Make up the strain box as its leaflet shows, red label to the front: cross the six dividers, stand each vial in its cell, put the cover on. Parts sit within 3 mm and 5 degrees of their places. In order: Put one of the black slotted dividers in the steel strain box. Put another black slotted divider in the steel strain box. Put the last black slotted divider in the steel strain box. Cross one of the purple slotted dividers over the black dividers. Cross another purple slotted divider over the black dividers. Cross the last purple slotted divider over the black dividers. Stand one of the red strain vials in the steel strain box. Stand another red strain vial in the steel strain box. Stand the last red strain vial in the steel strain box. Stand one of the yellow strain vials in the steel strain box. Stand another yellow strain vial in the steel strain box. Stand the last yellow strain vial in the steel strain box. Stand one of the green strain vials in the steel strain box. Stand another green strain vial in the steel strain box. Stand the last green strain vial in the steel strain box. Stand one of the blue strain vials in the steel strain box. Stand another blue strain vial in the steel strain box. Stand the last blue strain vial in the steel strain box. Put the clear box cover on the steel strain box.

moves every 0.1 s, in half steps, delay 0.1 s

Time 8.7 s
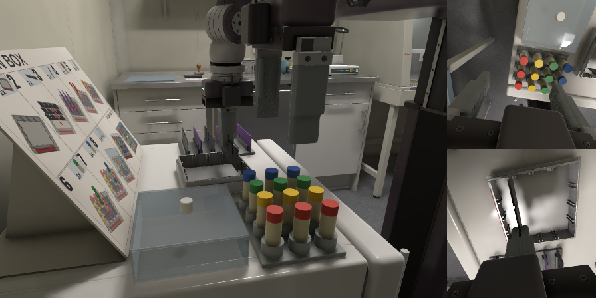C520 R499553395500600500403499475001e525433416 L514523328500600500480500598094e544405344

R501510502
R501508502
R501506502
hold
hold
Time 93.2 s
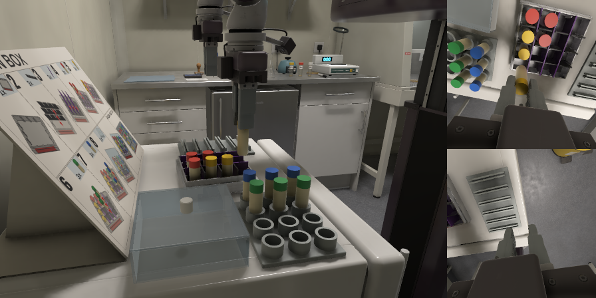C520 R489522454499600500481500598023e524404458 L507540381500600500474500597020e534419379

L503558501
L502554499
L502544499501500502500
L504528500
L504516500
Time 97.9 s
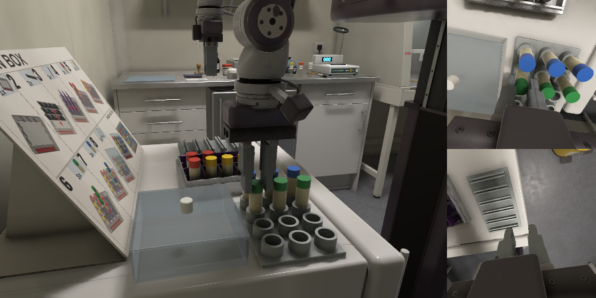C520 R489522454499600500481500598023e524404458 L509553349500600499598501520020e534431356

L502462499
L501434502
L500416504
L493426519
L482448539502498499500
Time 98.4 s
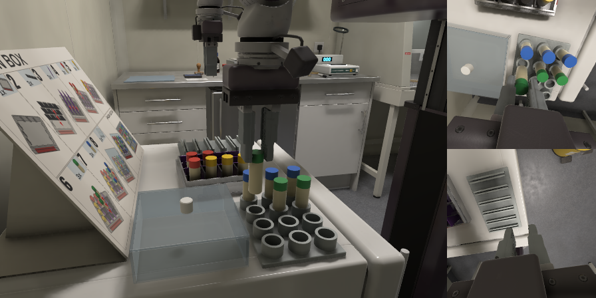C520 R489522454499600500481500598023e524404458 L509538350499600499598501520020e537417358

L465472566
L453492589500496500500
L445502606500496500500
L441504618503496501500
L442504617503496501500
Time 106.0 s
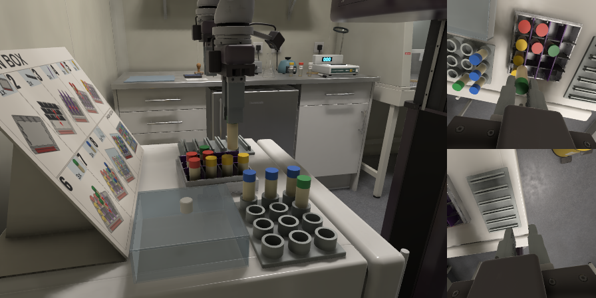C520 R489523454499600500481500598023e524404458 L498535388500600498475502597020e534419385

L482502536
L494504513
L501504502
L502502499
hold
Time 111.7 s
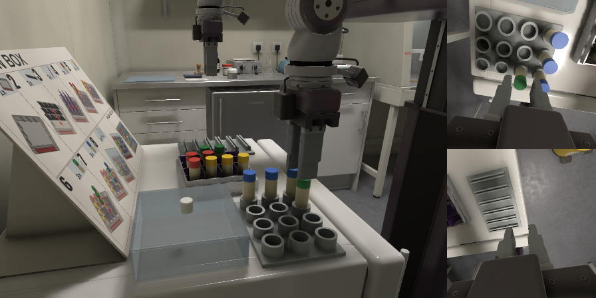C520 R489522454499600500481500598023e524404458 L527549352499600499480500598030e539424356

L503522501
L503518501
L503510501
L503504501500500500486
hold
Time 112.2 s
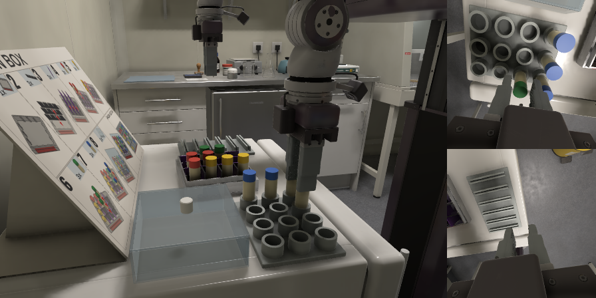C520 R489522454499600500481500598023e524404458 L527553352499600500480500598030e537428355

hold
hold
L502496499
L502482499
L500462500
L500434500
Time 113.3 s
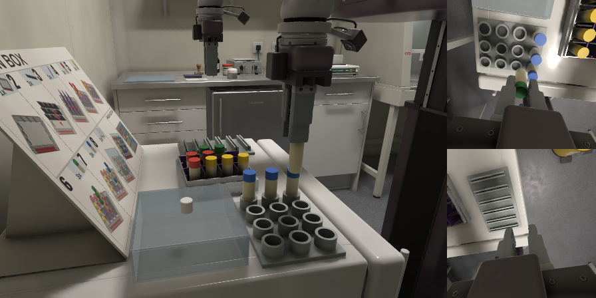C520 R489522454499600500481500598023e524404458 L521534358499600499490501600020e540410362

L405502574502540499500
L399504580502544499500
L395502585501546502500
L397502584501544502500
L399502580501542502500
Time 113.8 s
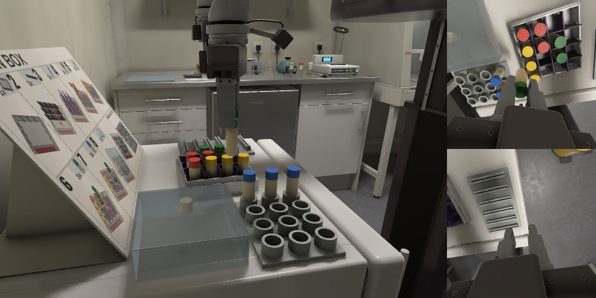C520 R489522454499600500481500598023e524404458 L494535379500600499529501596020e532420378

L408502572502540503500
L433502555502530503500
L458502535501518502500
L482504516501510502500
L495506503
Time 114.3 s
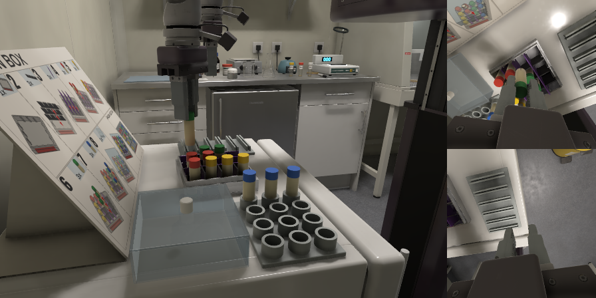C520 R489523454499600500481500598023e524404458 L478536391500600500550500586020e528430385

hold
hold
hold
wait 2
L504498500
hold
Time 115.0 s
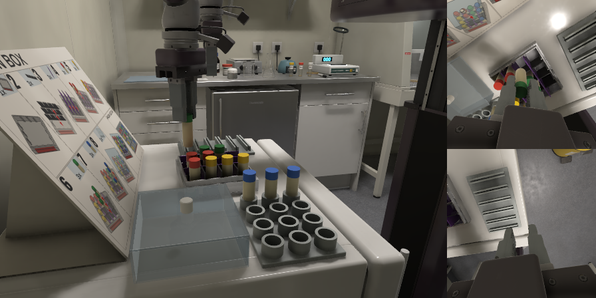C520 R489523454499600500481500598023e524404458 L478536391499600500551500586020e528431385

L503498498
hold
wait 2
L503514501
L504532502
L504550500
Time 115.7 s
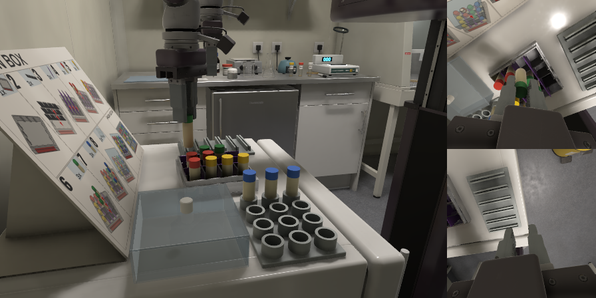C520 R489522454499600500481500598023e524404458 L478539391500600500551500586020e528434385

L503558498
L503556498
L503544501
L503528501
L502516499
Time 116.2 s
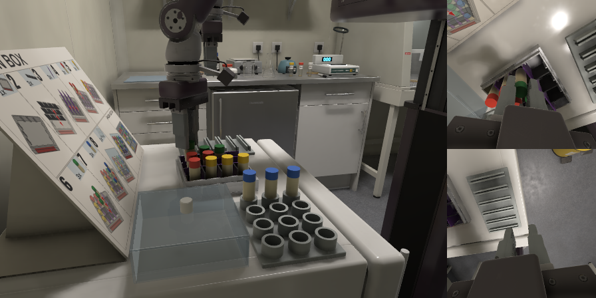C520 R489523454499600500481500598023e524404458 L478552391500600500551500586020e527446385

L502508499
hold
hold
L502500499
hold
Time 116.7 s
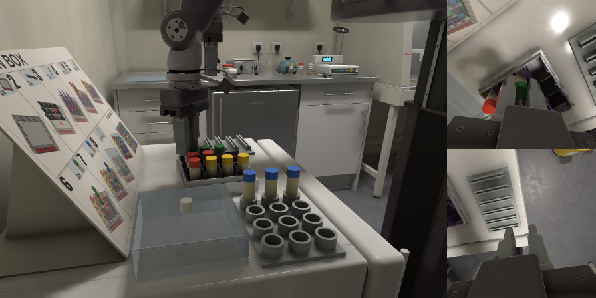C520 R489523454499600500481500598023e524404458 L478554391499600500551500586020e527447385

hold
L502500499500498500510
hold
hold
hold
hold
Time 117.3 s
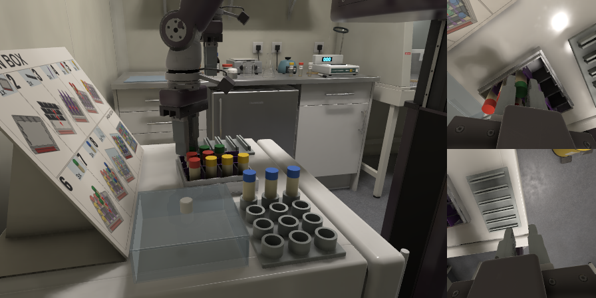C520 R489523454499600500481500598023e524404458 L478554391500600500550500587020e527448385

hold
L503494501
L503482501
L503470498500502500500
L508460493500504500500
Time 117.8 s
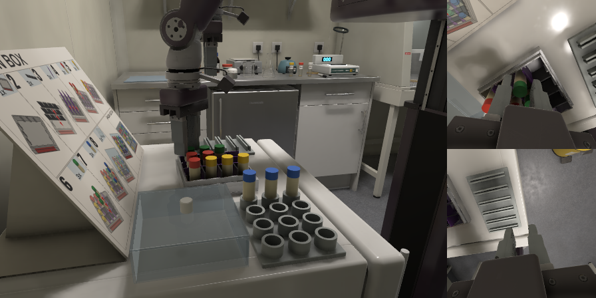C520 R489523454499600500481500598023e524404458 L478552392499600500550500587030e527445385

L512456488500508500500
L527470472500520500500
L544488452500534500500
L563498434500550500500
L575498419499560498500
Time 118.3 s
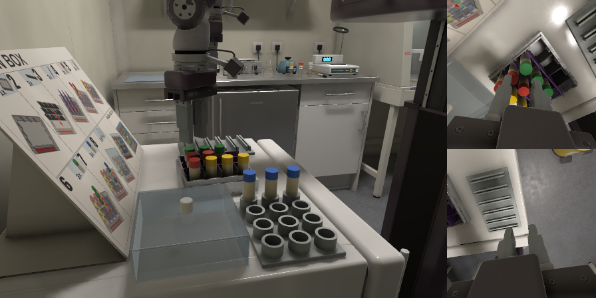C520 R489523454499600500481500598023e524404458 L485546384499600500566501575030e529432379

L583498412499564498500
L583498412499564498500
L571500424499556498500
L557502440499544498500
L537508461499528498500
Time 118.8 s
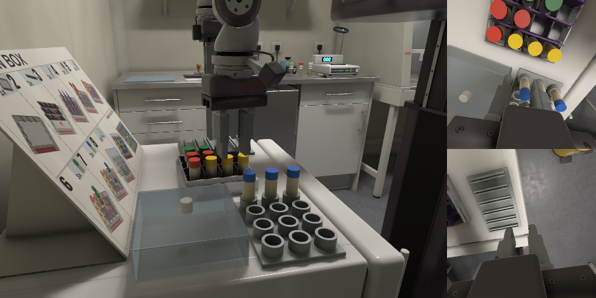C520 R489522454499600500481500598023e524404458 L504546362499600500595501530030e533425365

L523514479500516500500
L511512491
hold
hold
hold
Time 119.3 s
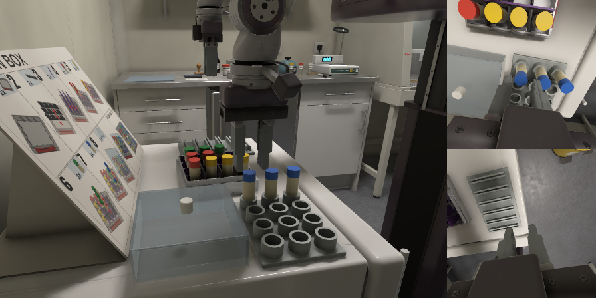C520 R489523454499600500481500598023e524404458 L508548358499600500598501520030e533426362

hold
hold
L499498503
hold
hold
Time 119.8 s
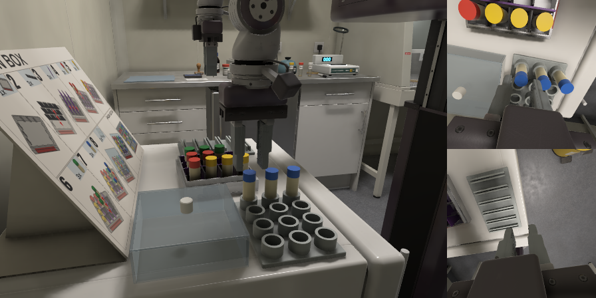C520 R489522454499600500481500598023e524404458 L508548358499600500598501520030e533426363

hold
L502510499498500501500
L503520501
L503522501
L500518500
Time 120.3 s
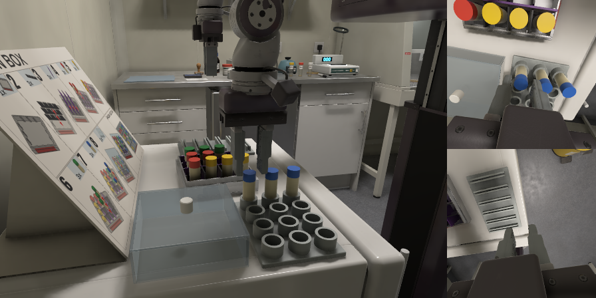C520 R489522454499600500481500598023e524404458 L508551359499600500598501520030e532428363

L502512499
L503504501500500500486
L503500501
hold
hold
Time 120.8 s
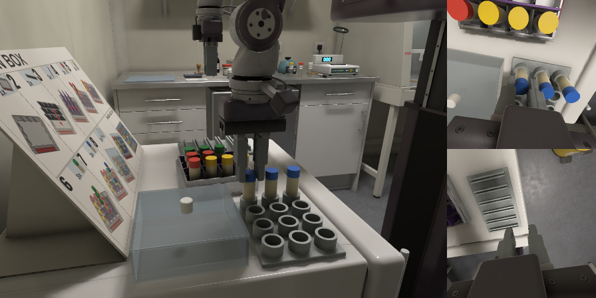C520 R489522454499600500481500598023e524404458 L508554359499600500598501520020e532431363

L500496500
L500482500
L503462501
L503436501
L502418503
L499424517499500498500
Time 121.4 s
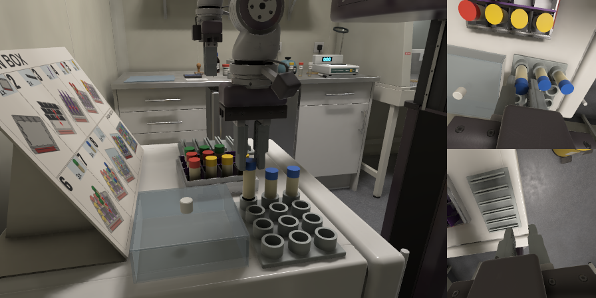C520 R489523454499600500481500598023e524404458 L508544359499600500598502520020e534420363

L495444538
L489472567499498498500
L484492594502496499500
L481502615502496499500
L482502625502496499500
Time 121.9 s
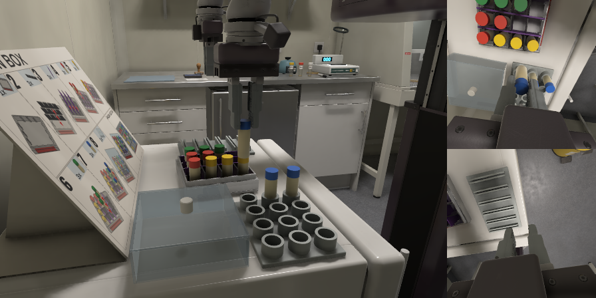C520 R489522454499600500481500598023e524404458 L505534372499600499598501522020e535414373

L484502624501496502500
L485502614501496502500
L488502584503496501500
L493502554
L498504524
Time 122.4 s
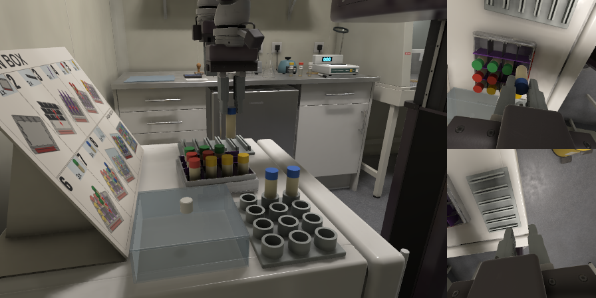C520 R489523454499600500481500598023e524404458 L501535401500600498597501525020e535418393

L501506506
hold
hold
hold
L502498499
hold
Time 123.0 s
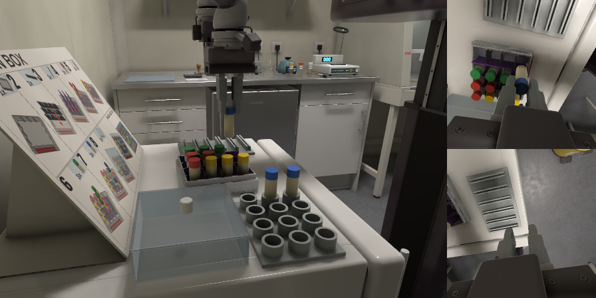C520 R489523454499600500481500598023e524404458 L500536405500600500597500526020e535420395

hold
L502498496
hold
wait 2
L504516500
L505536501
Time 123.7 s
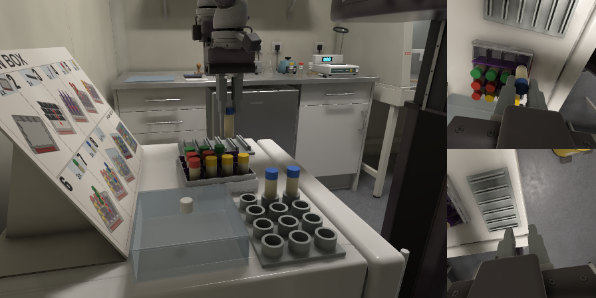C520 R489523454499600500481500598023e524404458 L500536404500600500597500526020e535421395

L504552500
L502558499501500502500
L502556499
L504544500
L504528500
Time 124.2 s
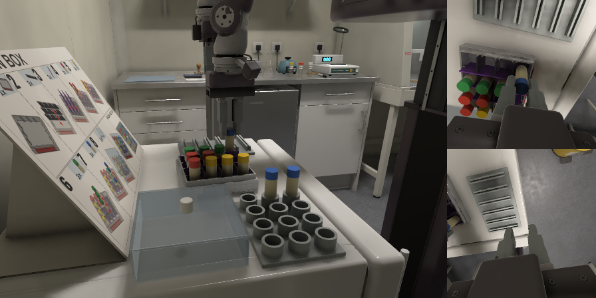C520 R489523454499600500481500598023e524404458 L501549404500600500597500526020e533431396

L503516498
L502508499
L502504499
hold
hold
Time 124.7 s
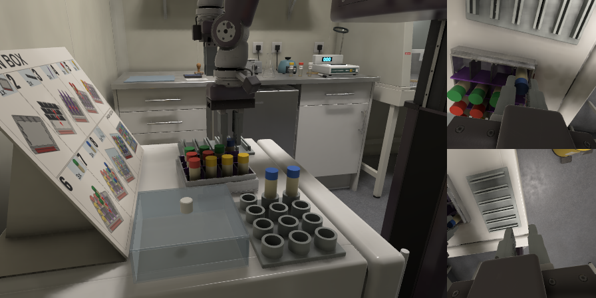C520 R489523454499600500481500598023e524404458 L501554405499600500597501526020e532436396

L502498499
hold
L502498499500500500510
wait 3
L502496499
L502484499
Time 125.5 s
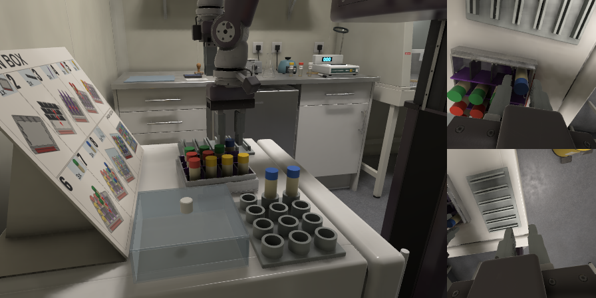C520 R489523454499600500481500598023e524404458 L501554404500600500597500526030e532436396

L503470498
L505460492
L508458483
L517472462500502500500
L527488437
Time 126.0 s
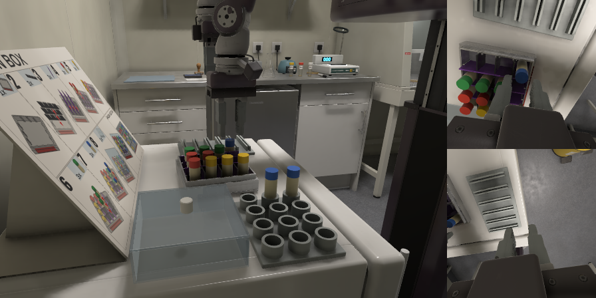C520 R489523454499600500481500598023e524404458 L502546402499600500597501525030e533427393

L537498410500504500500
L542498392500504500500
L545498386500504500500
L546498388499504498500
L541500402499504498500
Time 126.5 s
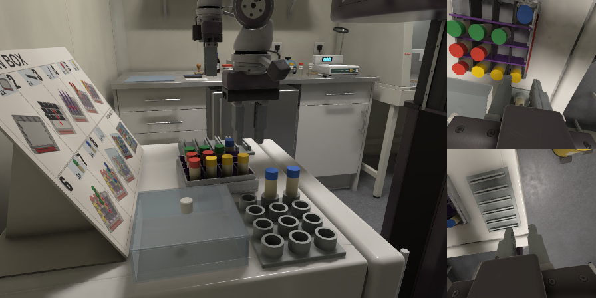C520 R489523454499600500481500598023e524404458 L511546376499600501598501522030e534422374

L533502419498504501500
L523510446
L513514471
L505512490
hold
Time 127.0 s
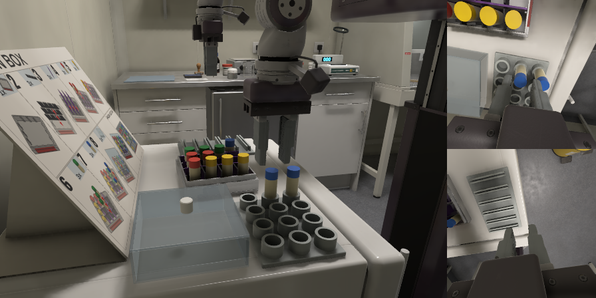C520 R489522454499600500481500598023e524404458 L517548361499600500598501520030e535423364

hold
hold
L502508499
L499518498
L499520498499500498500
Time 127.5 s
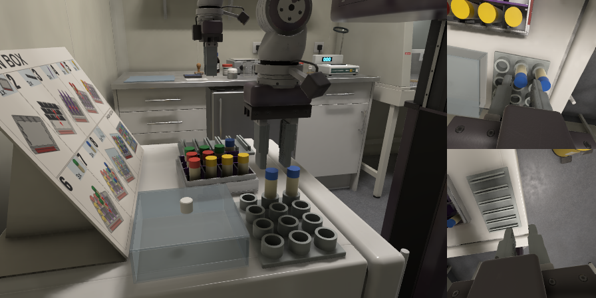C520 R489522454499600500481500598023e524404458 L517549361499600500598501520030e535425364

L502516499
L503510501500500500500
L503504501501500502486
hold
L502498499500500500500
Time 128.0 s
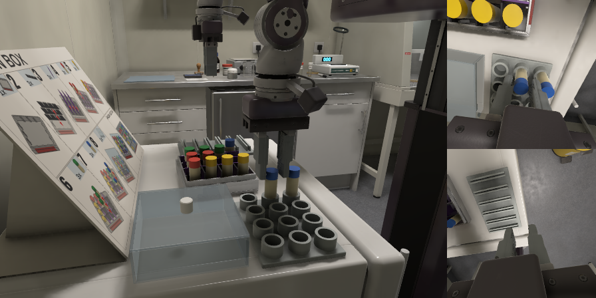C520 R489522454499600500481500598023e524404458 L517553360499600500598501520020e534429363

hold
L501496502
L501482502
L502460499
L502434499
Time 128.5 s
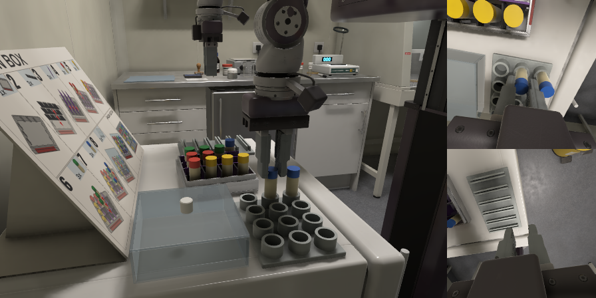C520 R489523454499600500481500598023e524404458 L517551360500600500598501520020e535425363

L498416504
L488424519
L472448535
L451476562501498497500
L430494585500496500500
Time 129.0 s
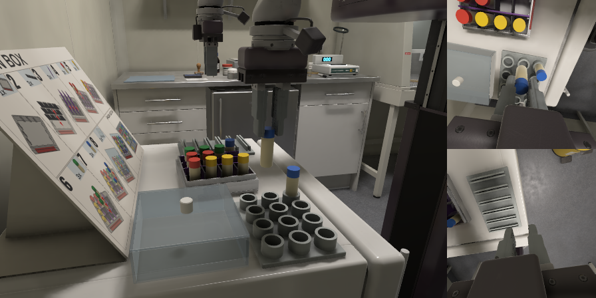C520 R489522454499600500481500598023e524404458 L513534366499600499598501520020e537413370

L420502600501494502500
L418504604
L420504603503496501500
L425502597501496502500
L443502572501496502500
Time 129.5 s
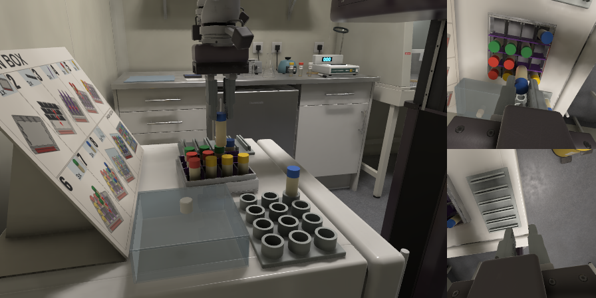C520 R489523454499600500481500598023e524404458 L494535389500600499597500524020e532420384

L466502544
L485504521
L497504507
L502504499
hold
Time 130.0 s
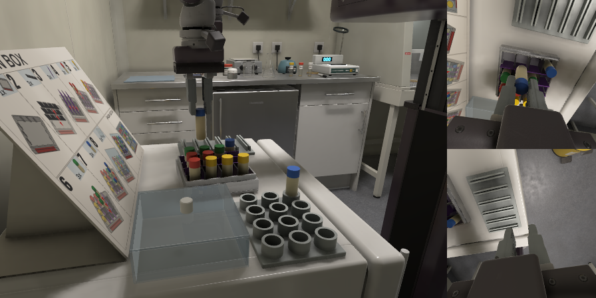C520 R489523454499600500481500598023e524404458 L485536401500600500597500526020e531427391

hold
hold
L503514498
L504532500
L504550500
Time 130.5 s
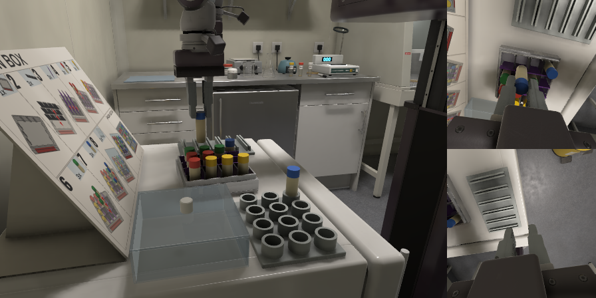C520 R489523454499600500481500598023e524404458 L485540400500600500597500526020e530430391

L504560500
L502556499
L502544499
L502528499
L502516499
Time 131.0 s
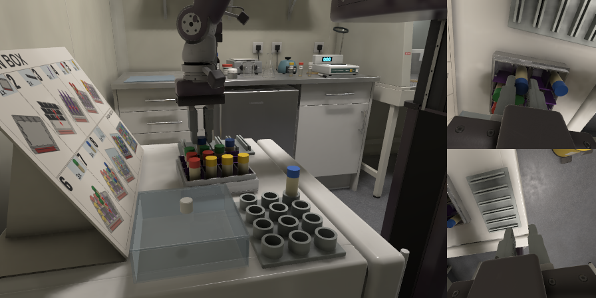C520 R489523454499600500481500598023e524404458 L485552400500600500597500526020e529441391

L502508499
hold
hold
hold
L502500499500500500510
hold
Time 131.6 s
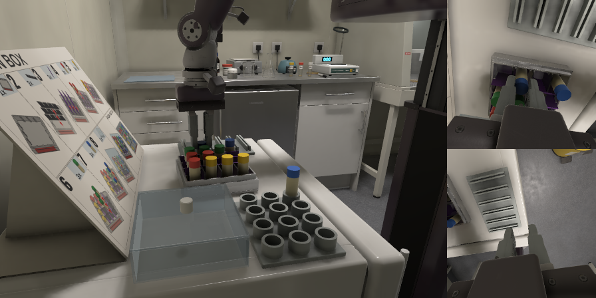C520 R489523454499600500481500598023e524404458 L485554400500600500597500526021e529444391

hold
hold
L504488500
L504470500
L507458496
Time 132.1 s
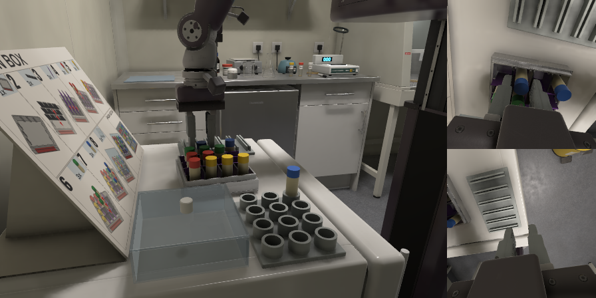C520 R489523454499600500481500598023e524404458 L485553400500600500597500526030e529441391

L514458489
L532468471500502500500
L557484451
L579494433500502500500
L594498420500504500500
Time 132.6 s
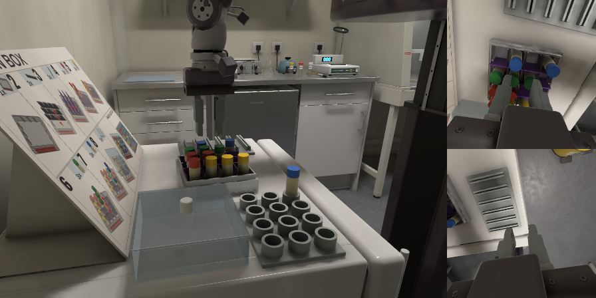C520 R489523454499600500481500598023e524404458 L494545393499600500597501525030e531428386

L601498413
L605500411499504498500
L599500416499504498500
L588500425500504500500
Re498502501 L567504445e519498451
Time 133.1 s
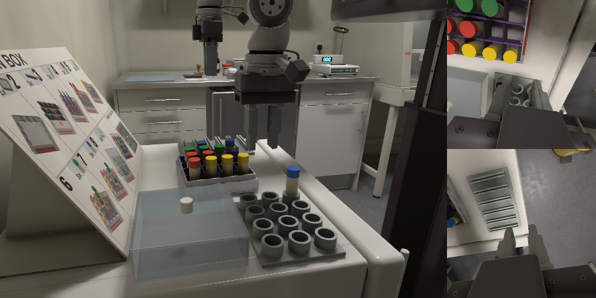C520 R489522454499600500481500598023e524404458 L519546371498600500598502521030e536421370

L540514466
L518516484
Re498500501 L509508495e510512494
hold
hold
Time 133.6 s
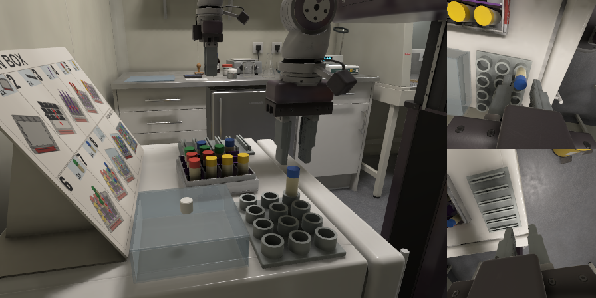C520 R489523454499600500481500598023e524404458 L527549364499600500598501520030e539423366

hold
L500510500501502497500
L500520500
L500522500
L502518499
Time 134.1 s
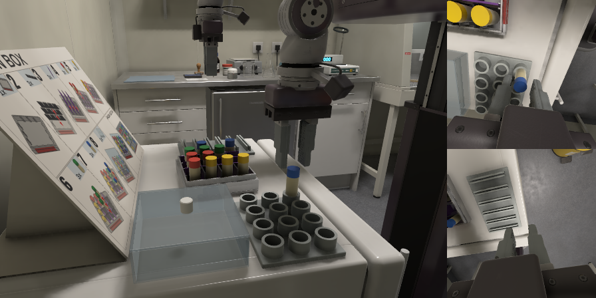C520 R489522454499600500481500598023e524404458 L526551364500600500598500520030e538425366

L502510499
L503504501500500500486
hold
hold
hold
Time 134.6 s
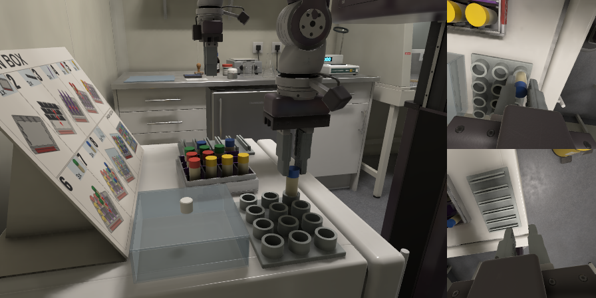C520 R489522454499600500481500598023e524404458 L526553364500600500598500520020e537428366

L502496499
L502482499
L503464501
L503436501
L499418503500498500500
L486424511500492500500
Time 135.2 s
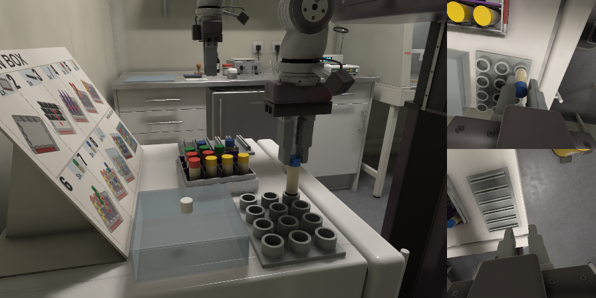C520 R489523454499600500481500598023e524404458 L526544364500600500598500520020e541416366

L467446522500484500500
L441472538499474498500
L418492554500462500500
L403502568500454500500
L395502573501450502500
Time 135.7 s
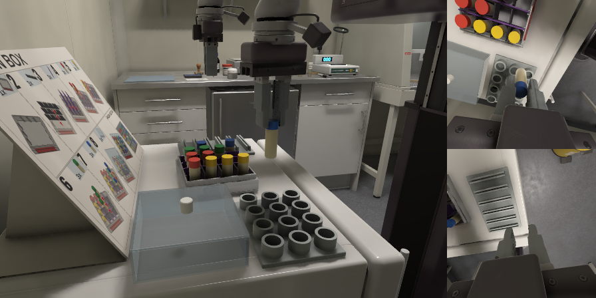C520 R489522454499600500481500598023e523404458 L512534374500600499591500542020e538414376

L394502576501448502500
L394502576501448502500
L396502572502450503500
L407504566502454503500
L431502549501466502500
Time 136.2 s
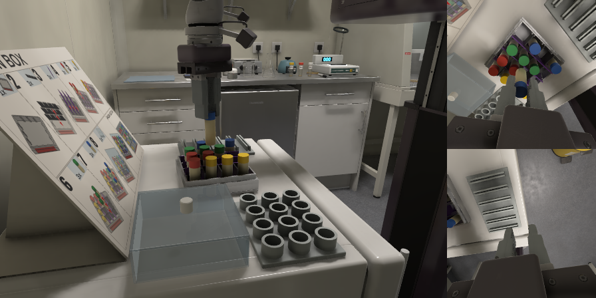C520 R489523454499600500481500598023e524404458 L484535393501600500562500578020e530429387

L455502530501478502500
L481502514
L495504503
L502502499
hold
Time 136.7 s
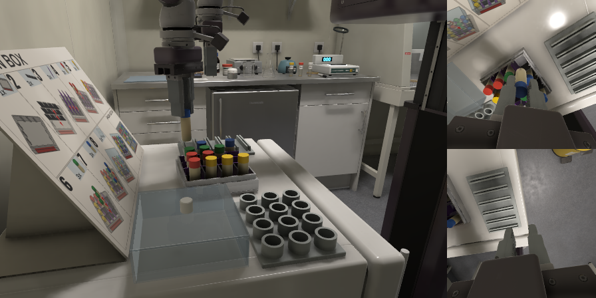C520 R489522454499600500481500598023e524404458 L476536399501600500551500586020e529435389

hold
hold
L502516499501498502500
L503534498499498503500
L503552498
